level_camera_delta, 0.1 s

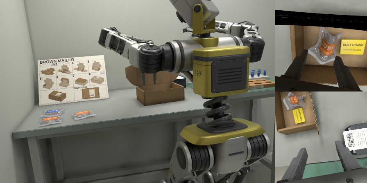R 298 153 1507, -47 88 -5, -27 -9 96, 56. L 49 277 1362, 0 100 0, 99 0 11, 52. Base. Camera 386, -2 23 97, 100 7 0

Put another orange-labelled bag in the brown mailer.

R500500500500500500500 L456486477500498500512 B500500500
